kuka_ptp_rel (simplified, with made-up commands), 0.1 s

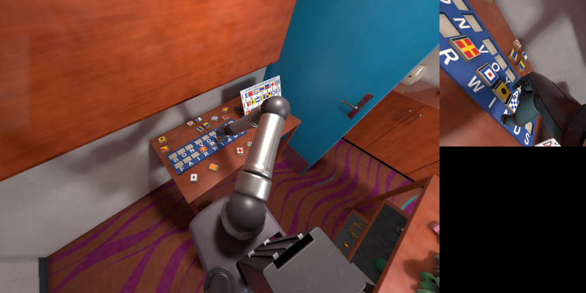R joints 50 70 30 87 5 -6 -76, 602 -237 72, 9 -25 -96, 95 31 0, 45, tips 15 6 124, 15 87 125, 6 43 73, -10 41 63, -21 39 58. Torso joints 764. Base. Camera 8 117 900, 52 -29 -81, -48 -88 0

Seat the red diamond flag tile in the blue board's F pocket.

PTP_REL {A1 4.47, A2 2.04, A3 3.01, A4 -2.42, A5 -3.10, A6 9.49, A7 -5.12}
GRIP(44.3)
